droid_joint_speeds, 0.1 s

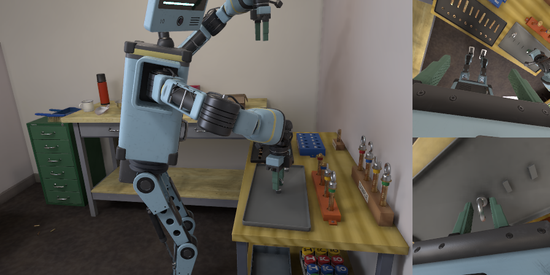R joints 88 66 -99 107 77 -70 -96, 403 -369 37, 0 0 -100, 64 77 0, 32. L joints 143 4 -93 55 124 -111 56, 453 26 536, 1 0 -100, 0 -100 0, 110. Torso joints 498. Base. Camera 72 -1334 558, 8 95 -31, 99 -10 -6

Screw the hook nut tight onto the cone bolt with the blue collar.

[-0.01, 0.00, 0.00, 0.00, 0.00, 0.00, 0.04, 1.00, 0.00, 0.00, 0.00, 0.00, 0.00, 0.00, 0.00, 0.00, 0.000, 0.000, 0.000, 0.00]
